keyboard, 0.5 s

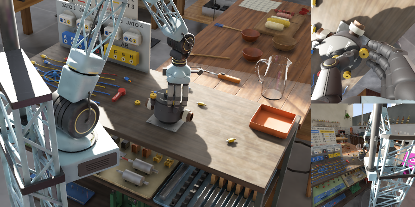R 126 1036 1571, 0 100 0, 1 0 -100, 26, tips 0 -23 176, 30 21 178, 0 26 179, -30 20 178. Base. Camera 2010, 2 56 83, 100 -4 0

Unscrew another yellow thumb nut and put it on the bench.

> a2 q26 x18 thumb 0 18 -7 index 0 -10 -3 middle 0 -13 -4 ring 0 -10 -3
